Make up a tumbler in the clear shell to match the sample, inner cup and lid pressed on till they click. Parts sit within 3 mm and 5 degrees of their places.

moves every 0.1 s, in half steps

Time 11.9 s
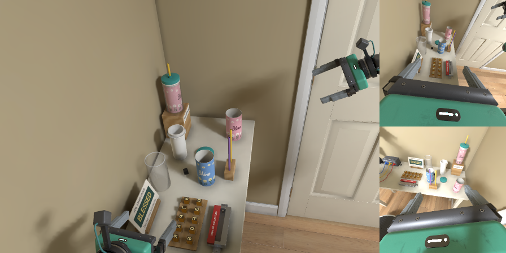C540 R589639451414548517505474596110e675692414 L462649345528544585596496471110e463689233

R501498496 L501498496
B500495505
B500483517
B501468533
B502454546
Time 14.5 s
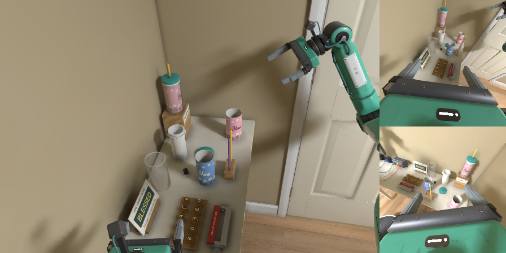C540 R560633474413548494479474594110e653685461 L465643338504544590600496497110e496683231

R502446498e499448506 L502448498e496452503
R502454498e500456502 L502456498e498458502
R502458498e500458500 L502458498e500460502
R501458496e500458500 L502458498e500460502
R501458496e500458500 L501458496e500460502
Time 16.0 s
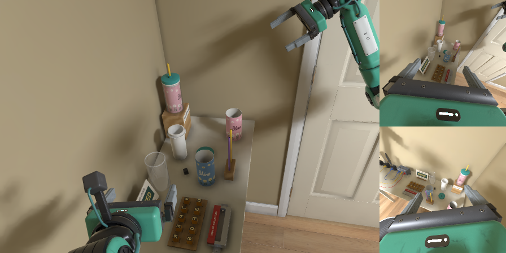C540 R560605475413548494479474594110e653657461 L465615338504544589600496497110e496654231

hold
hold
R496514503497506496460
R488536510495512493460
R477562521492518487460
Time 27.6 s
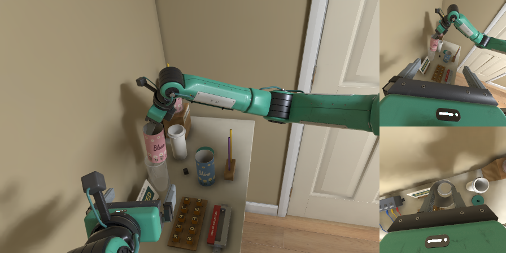C540 R450659438455588516533500594044e559649442 L465614338504544590600496497110e496654231

R494512503505500517500
R496508503505500513500
R498510500
R502512500
R506508497
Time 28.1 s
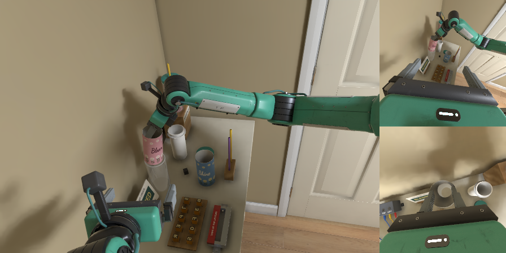C540 R449663438449584518533500594044e563653443 L465614338504544590600496497110e496654231

R511502496
R513498495
R512498498500500498500
R498502502496500491500
R483506505495500483500
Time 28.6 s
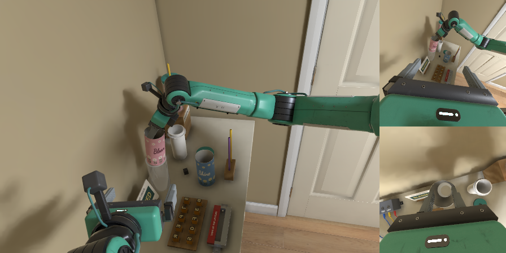C540 R450664438453586517533500594044e563653443 L465614338504544590600496497110e496654231

R473508507492500479500
R473508507492500479500
R485504505
R498498500499500496500
hold
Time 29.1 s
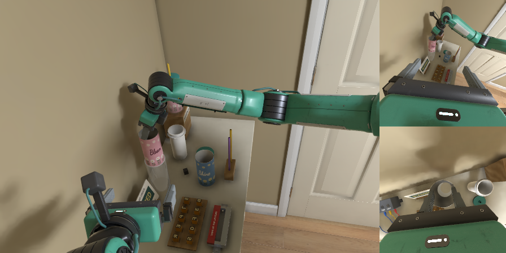C540 R445666439464592513533500594044e554646438 L465614338504544590600496497110e496654231

hold
R502498500
hold
R502506500
R502522500
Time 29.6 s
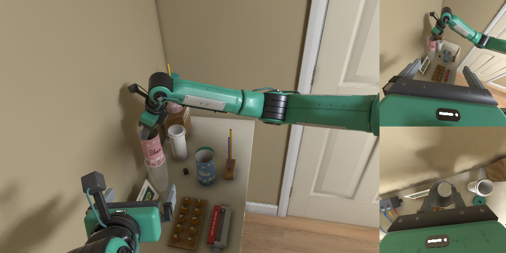C540 R445667439463592513533500594044e554646438 L465614338504544590600496497110e496654231

R502544500
R502564500
R502578500
R502584500e507540482
R504578499
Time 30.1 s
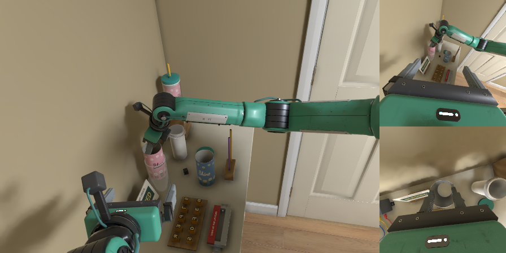C540 R445686439464592513533500594044e557654436 L465614338504544590600496497110e496654231

R504570499
R502552502
R502538500
R504528499
R504522499
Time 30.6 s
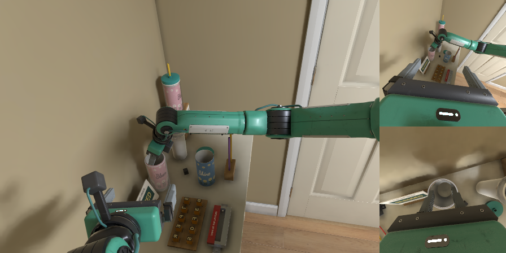C540 R445699439463592513533500594044e559660434 L465614338504544590600496497110e496654231

R502516500
hold
hold
hold
R504496499500500500490
R504498499500500500490
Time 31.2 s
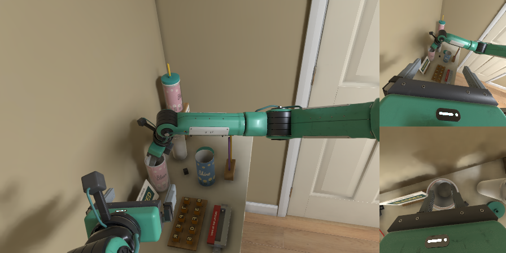C540 R445700439464592513533500594041e559660434 L465614338504544590600496497110e496654231

R502498500500500500490
R502498500500500500492
hold
hold
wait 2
R502480500
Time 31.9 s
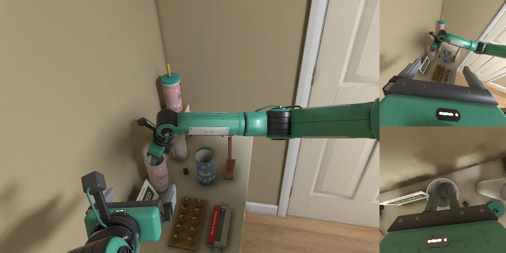C540 R445700439464592513533500594026e559660434 L465614338504544590600496497110e496654231

R502460500
R502444500
R504438501
R510440508500504500500
R516448519500506500540
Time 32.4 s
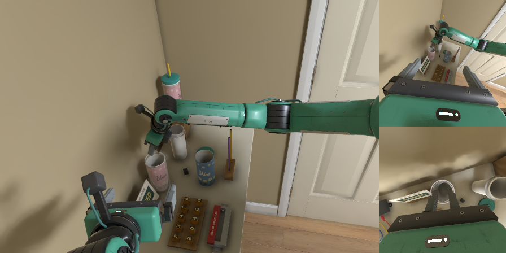C540 R446686441464592514535500594026e558655436 L465614338504544590600496497110e496654231

R524460530500510500540
R532468543500514500540
R544474559500520502540e522502522
R554478571500524502540
R559492576500526500540
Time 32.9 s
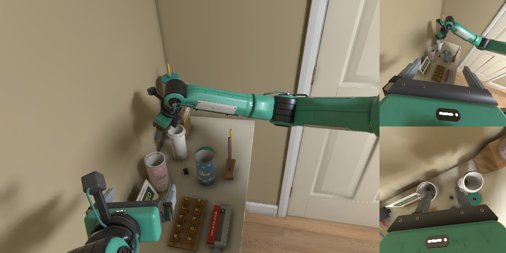C540 R457679455466592520550500586066e564655443 L465614338504544590600496497110e496654231

R560504580500528500535
R557518575500526500500
R549524564500524500500
R537520548500518500500
R524512530502510500500
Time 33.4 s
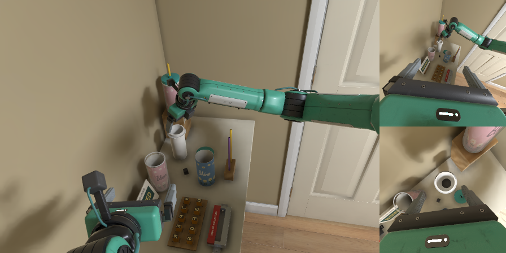C540 R469684473470592526567501574096e575656451 L465614338504544590600496497110e496654231

R513504514502504500500
R506502501500502500500
hold
hold
R493504507
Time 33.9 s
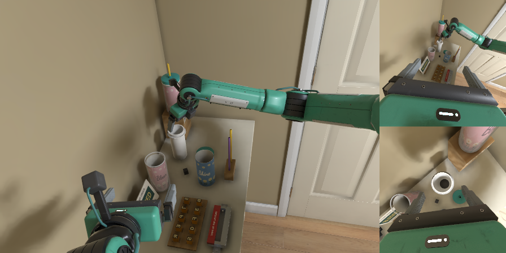C540 R470685474471592527568500573096e577657451 L465614338504544590600496497110e496654231

R485514515
R477522519
R475526519
R482528514502500500500
R491530508
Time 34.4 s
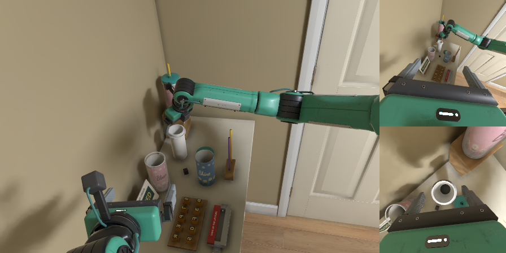C540 R464692478471592527568500573096e572656448 L465614338504544590600496497110e496653231

R498526502
R502520502
R502512500
hold
hold
R504496497500500500460
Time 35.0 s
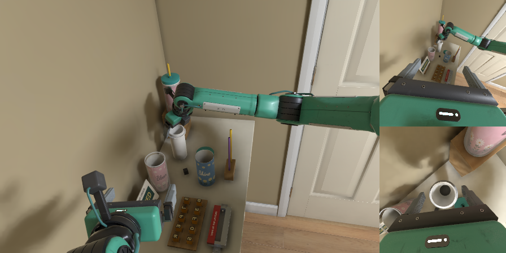C540 R464696479471592527568499573096e571657447 L465614338504544590600496497110e496653231

R504496497500500500460
R502496500500500500460
hold
R502498498
R502498498500500500460
R502498498500500500490
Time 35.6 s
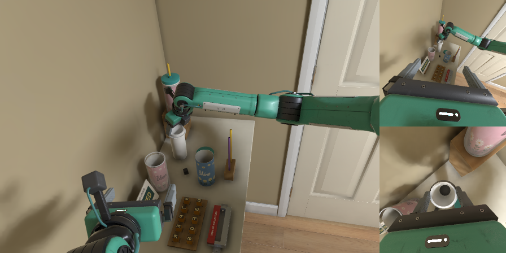C540 R464696479472592527568499573066e571657447 L465614338504544590600496497110e496654231

R502498498500500500490
R504498497500500502490
hold
R502498500
hold
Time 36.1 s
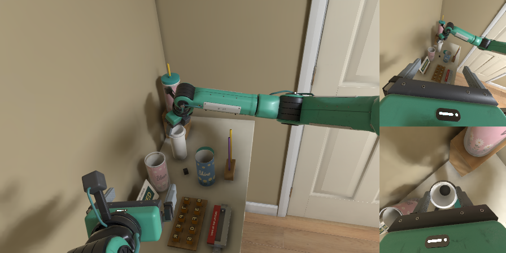C540 R464696479471592527568500573066e572657448 L465614338504544590600496497110e496654231

hold
hold
hold
R502476500
R502452498
R501422496e484476501
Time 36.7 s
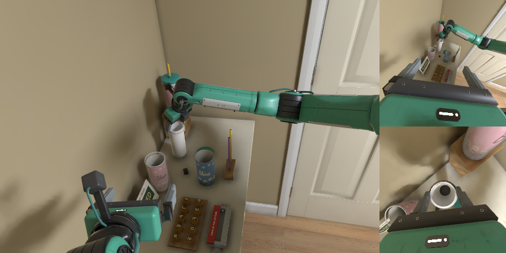C540 R463690479471592527568500573066e571655448 L465614338504544590600496497110e496654231

R502402489
R498390476500496500500
R493392465500494498500
R492404455500494498500
R490414449500494500500
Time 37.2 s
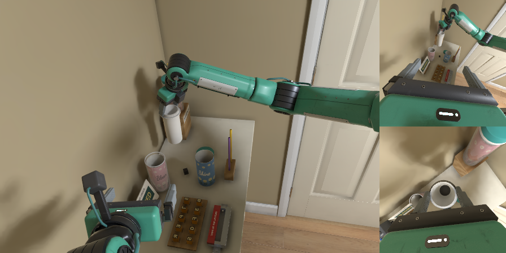C540 R462663471471592526565499576066e566646449 L465614338504544590600496497110e496653231

R488430435500492500500e474466493
R483444422500492500500e471470487
R481466410500492500500e467486478
R480484402498494500500e471490477
R477494400498494500500e472484479
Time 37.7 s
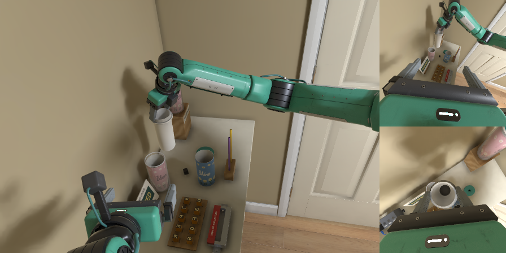C540 R456653448469592524560499580066e560640446 L465614338504544590600496497110e496654231

R480496406500494500500
R486500425500494500500
R490498449
R497498474
hold
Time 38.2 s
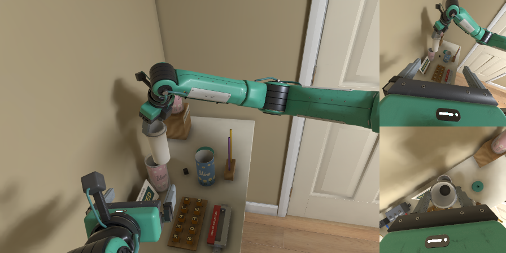C540 R453653434468592523557499582066e554639441 L465614338504544590600496497110e496653231

hold
hold
hold
hold
R491500508
R481504516
